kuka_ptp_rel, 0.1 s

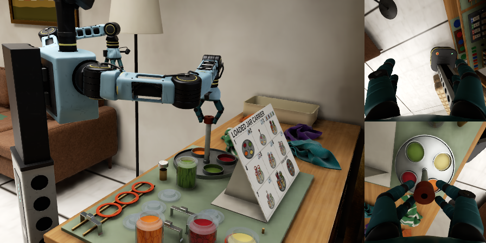R joints 85 48 -77 90 87 -99 -91, 521 -242 212, 0 0 -100, -67 74 0, 40, tips 19 -28 131, 19 28 131, -19 28 131, -19 -27 131. L joints 164 75 -144 122 113 -99 130, 363 324 309, 0 0 -100, 0 -100 0, 112, tips 19 66 131, 19 -66 131, -19 -66 131, -19 66 131. Torso joints 710. Base. Camera -304 -1226 611, 55 78 -31, 82 -57 3

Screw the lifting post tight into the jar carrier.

R: PTP_REL {A1 -0.21, A2 -0.13, A3 0.28, A4 -0.51, A5 0.10, A6 -0.16, A7 -11.51}
R: GRIP(29.2)
R: SET_thumb({thumb_x 0.2, thumb_y 8.3, thumb_z 0.7})
R: SET_index({index_x 0.0, index_y -8.3, index_z -0.3})
R: SET_middle({middle_x 0.0, middle_y -8.2, middle_z -0.2})
R: SET_ring({ring_x 0.0, ring_y 7.7, ring_z 0.9})
